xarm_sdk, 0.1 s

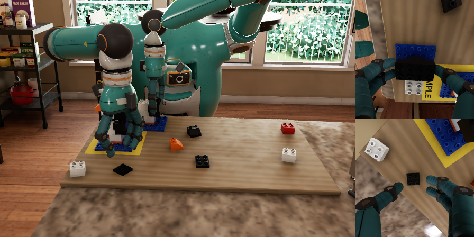R 625 -127 72, 0 -1 -100, -76 65 -1, 41, tips 0 -30 145, 12 28 146, -12 28 146. L 364 -55 74, -1 -1 -100, 99 -12 -1, 63, tips 0 41 141, 12 -39 141, -12 -39 141. Base. Camera 1361 -25 438, -93 3 -38, 3 100 1
right.set_servo_cartesian([624.7, -126.5, 72.2, -179.6, -0.3, -130.5])
right.set_gripper_position(275)
right.move_thumb(0.0, -29.6, 145.4)
right.move_index(11.5, 28.0, 146.1)
right.move_middle(-11.5, 28.5, 146.3)
left.set_servo_cartesian([364.3, -55.4, 73.8, -179.4, 0.6, 83.3])
left.set_gripper_position(423)
left.move_thumb(0.0, 40.9, 141.3)
left.move_index(11.5, -38.9, 141.1)
left.move_middle(-11.5, -38.9, 141.2)
base.move(0.0, 0.0, 0.0)

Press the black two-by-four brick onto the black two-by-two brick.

right.set_servo_cartesian([628.9, -125.7, 61.2, -179.4, -0.2, -130.4])
right.set_gripper_position(278)
right.move_thumb(0.0, -29.8, 145.4)
right.move_index(11.5, 28.3, 146.1)
right.move_middle(-11.5, 29.0, 146.3)
left.set_servo_cartesian([364.5, -54.5, 74.2, -179.4, 0.6, 83.4])
left.set_gripper_position(491)
left.move_thumb(0.0, 47.9, 146.3)
left.move_index(11.5, -44.9, 146.1)
left.move_middle(-11.5, -44.9, 146.2)
base.move(-0.1, 0.0, 0.0)
